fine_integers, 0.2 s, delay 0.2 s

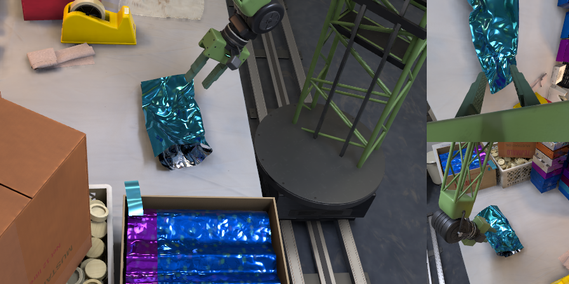R 602 -155 852, 47 -26 -84, 74 -41 54, 48. Base. Camera 1455 486 1821, -56 -37 -74, -65 75 13
60247,-15547,85173,22622,13357,3947,4778,0,0,0

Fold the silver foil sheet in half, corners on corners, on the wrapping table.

60901,-14923,85274,22642,13317,3924,4778,-15,-6,-3
